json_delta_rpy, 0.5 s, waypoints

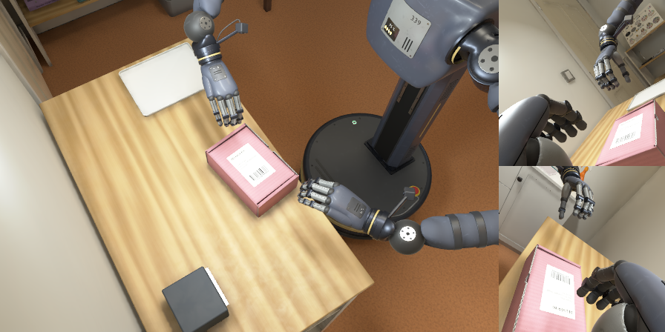R 565 -94 947, 4 23 -97, 12 96 24, 58, tips 15 11 124, 21 83 126, 4 83 125, -12 82 122, -28 85 110. L 513 212 931, 32 -63 -71, -33 63 -71, 60, tips 15 -9 124, 21 -84 125, 4 -84 125, -13 -84 122, -27 -87 109. Base. Camera 865 505 1891, -24 -41 -88, -85 52 -1

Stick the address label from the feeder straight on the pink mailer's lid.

{"right": {"position": {"x": -2.8, "y": -63.0, "z": 15.0}, "rotation": {"roll": 6.4, "pitch": 0.1, "yaw": -8.0}, "grip": 0.63, "thumb": {"thumb_x": 0.1, "thumb_y": -1.4, "thumb_z": -0.2}, "index": {"index_x": -0.4, "index_y": 1.4, "index_z": -0.3}, "middle": {"middle_x": 0.0, "middle_y": 1.1, "middle_z": -0.1}, "ring": {"ring_x": -0.4, "ring_y": 3.4, "ring_z": -0.5}, "little": {"little_x": 0.9, "little_y": 1.8, "little_z": -0.1}}, "left": {"position": {"x": -0.5, "y": 1.2, "z": -0.3}, "grip": 0.63, "thumb": {"thumb_x": 0.1, "thumb_y": -0.1, "thumb_z": 0.0}, "index": {"index_x": 0.0, "index_y": -0.2, "index_z": 0.0}, "middle": {"middle_x": 0.0, "middle_y": -0.1, "middle_z": 0.0}, "ring": {"ring_x": 0.0, "ring_y": -0.2, "ring_z": 0.0}, "little": {"little_x": 0.2, "little_y": 0.6, "little_z": -0.1}}}
